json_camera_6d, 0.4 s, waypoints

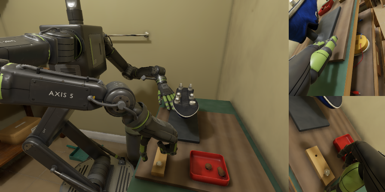R 45 167 454, 3 93 38, 96 -13 24, 50, tips 15 3 123, 15 91 126, 6 44 74, -10 40 66, -22 39 60. L 112 66 897, 6 97 24, -26 -21 94, 29, tips 56 -104 74, 26 -141 100, 4 -153 102, -18 -145 97, -40 -123 85. Base. Camera 400, -2 -92 -38
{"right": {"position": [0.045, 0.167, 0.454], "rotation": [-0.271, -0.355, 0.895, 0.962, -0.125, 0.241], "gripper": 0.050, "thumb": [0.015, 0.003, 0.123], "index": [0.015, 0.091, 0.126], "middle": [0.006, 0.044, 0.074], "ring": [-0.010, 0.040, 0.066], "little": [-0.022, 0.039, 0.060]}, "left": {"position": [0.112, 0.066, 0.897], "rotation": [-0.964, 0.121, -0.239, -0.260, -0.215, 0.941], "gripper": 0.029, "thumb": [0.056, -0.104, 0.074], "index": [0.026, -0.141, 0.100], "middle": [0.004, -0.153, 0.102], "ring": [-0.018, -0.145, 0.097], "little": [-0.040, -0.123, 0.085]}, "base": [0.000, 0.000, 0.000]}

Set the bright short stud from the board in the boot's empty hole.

{"right": {"position": [0.046, 0.192, 0.464], "rotation": [-0.270, -0.355, 0.895, 0.962, -0.124, 0.242], "gripper": 0.029, "thumb": [0.016, 0.019, 0.107], "index": [0.016, 0.075, 0.108], "middle": [0.006, 0.044, 0.074], "ring": [-0.010, 0.041, 0.065], "little": [-0.021, 0.039, 0.060]}, "left": {"position": [0.108, 0.076, 0.905], "rotation": [-0.965, 0.103, -0.240, -0.259, -0.285, 0.923], "gripper": 0.013, "thumb": [0.056, -0.103, 0.074], "index": [0.026, -0.143, 0.097], "middle": [0.005, -0.131, 0.121], "ring": [-0.018, -0.145, 0.097], "little": [-0.040, -0.123, 0.085]}, "base": [0.000, 0.000, 0.000]}
